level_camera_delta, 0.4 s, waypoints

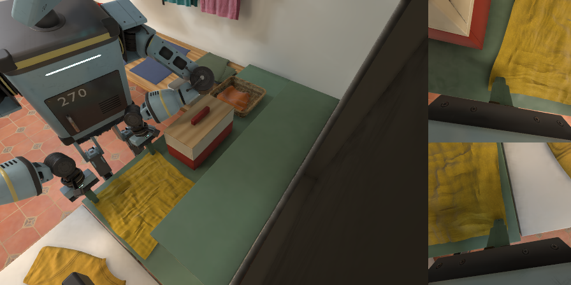R -459 802 359, 20 97 -15, -61 0 -79, 0. L -275 802 592, 19 97 -16, -61 -1 -80, 0. Base. Camera 817, 1 78 63, 100 -1 0

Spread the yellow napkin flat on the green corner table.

R496502504500500500500 L500504508501500500501 B500500500
